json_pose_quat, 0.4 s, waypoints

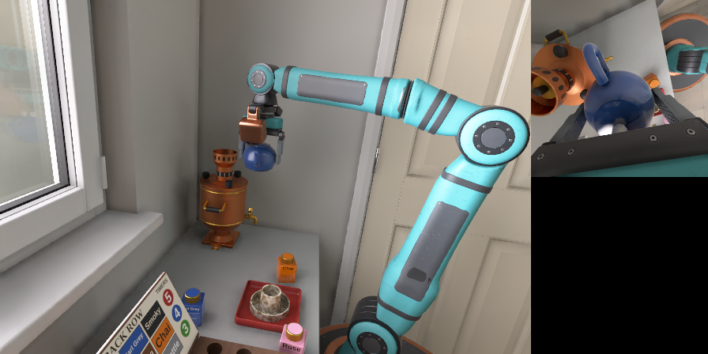R 471 62 329, 0 0 -100, -95 -31 0, 104. Camera -66 806 558, 54 -79 -30, -81 -58 8
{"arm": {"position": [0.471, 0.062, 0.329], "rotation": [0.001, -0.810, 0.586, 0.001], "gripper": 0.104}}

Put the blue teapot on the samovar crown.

{"arm": {"position": [0.543, 0.065, 0.389], "rotation": [0.000, -0.825, 0.564, -0.002], "gripper": 0.094}}
